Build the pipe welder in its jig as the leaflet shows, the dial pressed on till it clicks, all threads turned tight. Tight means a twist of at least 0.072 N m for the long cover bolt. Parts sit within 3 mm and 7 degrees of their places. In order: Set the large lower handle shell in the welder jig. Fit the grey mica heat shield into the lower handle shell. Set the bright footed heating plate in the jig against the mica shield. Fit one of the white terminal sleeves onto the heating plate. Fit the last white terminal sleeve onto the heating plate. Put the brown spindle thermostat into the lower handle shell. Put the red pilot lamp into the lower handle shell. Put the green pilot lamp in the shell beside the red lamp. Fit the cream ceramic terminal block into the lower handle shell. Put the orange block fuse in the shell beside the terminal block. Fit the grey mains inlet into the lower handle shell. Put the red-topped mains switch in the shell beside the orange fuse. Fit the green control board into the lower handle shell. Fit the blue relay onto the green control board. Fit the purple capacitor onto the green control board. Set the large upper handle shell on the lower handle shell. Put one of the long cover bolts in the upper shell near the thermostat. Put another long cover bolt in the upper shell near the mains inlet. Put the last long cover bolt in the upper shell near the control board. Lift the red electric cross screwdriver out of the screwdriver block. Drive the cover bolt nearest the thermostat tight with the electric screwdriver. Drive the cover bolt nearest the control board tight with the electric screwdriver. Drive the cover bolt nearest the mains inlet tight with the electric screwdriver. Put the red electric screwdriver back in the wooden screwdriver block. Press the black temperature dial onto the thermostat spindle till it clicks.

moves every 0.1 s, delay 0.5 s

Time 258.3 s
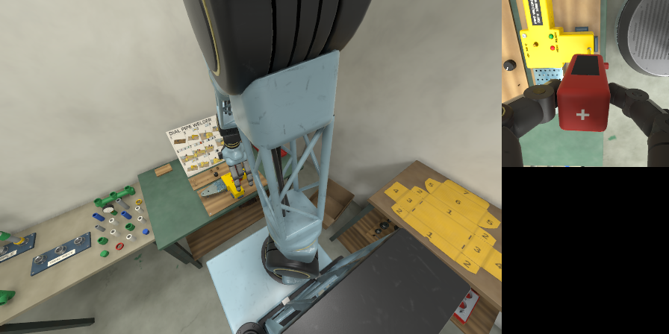C551 R482659374500600504546503411035t500470674i530595676m500528677r470594677e502505296

R500499500
R500497500
R500495501500500500500
R501495500
hold
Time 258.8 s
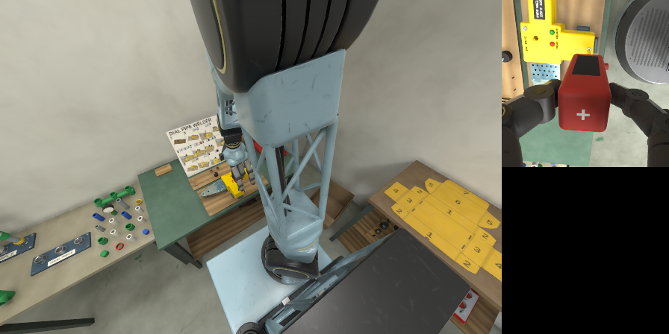C551 R482659374500600504557503418035t500470674i530595676m500528677r470594677e503504296

hold
hold
R501495503
R503491507500501500500
R507492517500502500500
